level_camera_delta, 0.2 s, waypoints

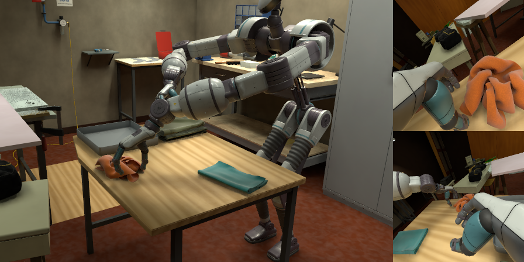R -93 467 1731, 48 64 -60, -78 0 -63, 40, tips 21 28 153, 30 88 154, 6 88 154. L -239 597 1359, -4 100 -2, 87 5 50, 74, tips 21 -11 153, 30 -105 154, 6 -105 155. Base. Camera 1372, 1 31 95, 100 -3 0

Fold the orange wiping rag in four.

R500500500500500500501t500500500i500500500m500500500 L497498501500498500501t500500500i500500500m500500500 B500500500
